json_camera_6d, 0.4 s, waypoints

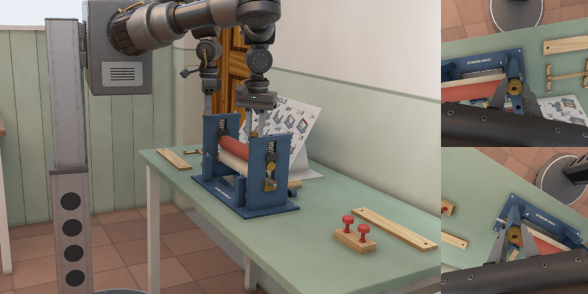R 99 -43 1385, -3 96 27, -93 -13 34, 25. L -44 -124 1661, -3 96 27, -8 -27 96, 26. Base. Camera 582, 3 -96 -27
{"right": {"position": [0.099, -0.043, 1.385], "rotation": [-0.366, 0.246, -0.898, -0.930, -0.127, 0.345], "gripper": 0.025}, "left": {"position": [-0.044, -0.124, 1.661], "rotation": [-0.996, -0.005, -0.086, -0.081, -0.271, 0.959], "gripper": 0.026}, "base": [0.000, 0.000, 0.000]}

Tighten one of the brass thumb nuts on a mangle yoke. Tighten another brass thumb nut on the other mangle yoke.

{"right": {"position": [0.100, -0.042, 1.386], "rotation": [-0.373, 0.245, -0.895, -0.927, -0.129, 0.352], "gripper": 0.013}, "left": {"position": [-0.044, -0.125, 1.660], "rotation": [-0.962, 0.046, -0.267, -0.270, -0.267, 0.925], "gripper": 0.041}, "base": [0.000, 0.000, 0.000]}
